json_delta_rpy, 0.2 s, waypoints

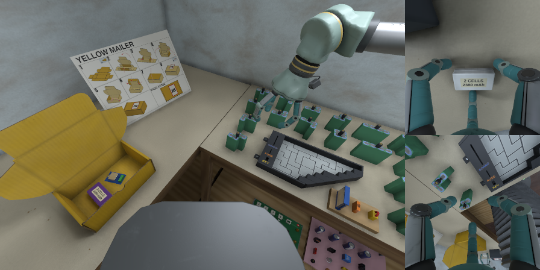R 490 -206 170, 0 20 -98, -98 18 3, 67, tips 0 -42 146, 36 21 147, -36 21 146. L 25 663 18, 0 0 -100, -90 44 0, 87, tips 0 52 146, 44 -26 146, -45 -26 147. Base. Head 0 48. Camera 101 1 517, 67 0 -75, 0 -100 0

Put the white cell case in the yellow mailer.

{"right": {"position": {"x": 0.0, "y": -0.3, "z": 0.0}, "rotation": {"roll": 0.1, "pitch": 0.0, "yaw": 0.0}, "grip": 0.48, "thumb": {"thumb_x": 0.0, "thumb_y": 0.4, "thumb_z": -0.5}, "index": {"index_x": 0.8, "index_y": 0.6, "index_z": 0.0}, "middle": {"middle_x": -0.3, "middle_y": 0.3, "middle_z": 0.1}}, "left": {"position": {"x": -1.1, "y": 0.8, "z": 0.6}, "grip": 0.54, "thumb": {"thumb_x": 0.0, "thumb_y": -4.3, "thumb_z": 0.0}, "index": {"index_x": -4.5, "index_y": 2.7, "index_z": 0.0}, "middle": {"middle_x": 3.7, "middle_y": 1.9, "middle_z": 0.0}}, "head": {"pan": -0.1, "tilt": 0.0}}
